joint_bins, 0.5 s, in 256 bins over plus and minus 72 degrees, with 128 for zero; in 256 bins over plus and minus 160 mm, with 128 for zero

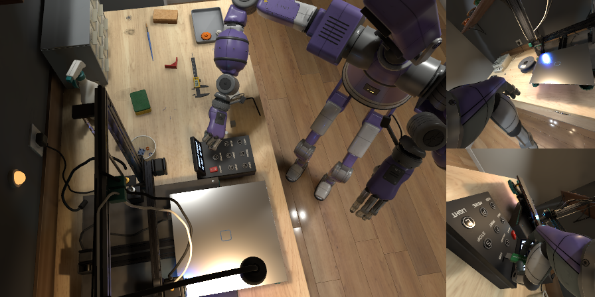R joints -15 101 13 113 9 -14 49, 523 -374 80, 46 -26 -85, 73 65 20, 6, tips 18 32 107, 19 60 108, 7 44 64, -10 43 57. L joints 137 46 -77 117 -102 95 -111, 494 126 334, 0 0 -100, -100 0 0, 96, tips 15 12 123, 21 -106 124, 4 -106 125, -13 -107 122. Torso joints 396. Camera 953 -18 1179, -37 -24 -90, -59 81 2

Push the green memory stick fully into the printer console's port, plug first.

119 129 135 125 124 129 131 7 128 128 128 128 128 128 128 128 128 128 128 128 128 128 128 128 128 128 128 255 128 128 128 128 128 128 128 128 128 128 128 128 128
